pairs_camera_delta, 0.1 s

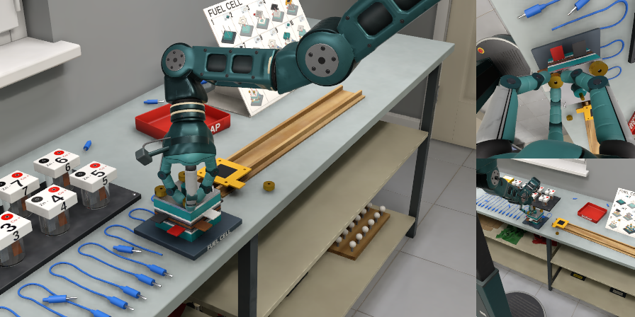R -88 73 1220, -2 86 51, -14 -51 85, 18, tips 0 -18 151, 15 9 151, -15 8 151. Base. Camera 744, 0 -88 -48

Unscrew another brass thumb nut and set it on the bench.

position x=-1 y=-1 z=-1 rotation rx=+0.8 ry=-24.4 rz=-12.6 grip=-15 thumb thumb_x=+0 thumb_y=+15 thumb_z=-8 index index_x=-21 index_y=-12 index_z=-13 middle middle_x=+19 middle_y=-11 middle_z=-12 | base forward=+0 left=+0 turn_left=+0.0
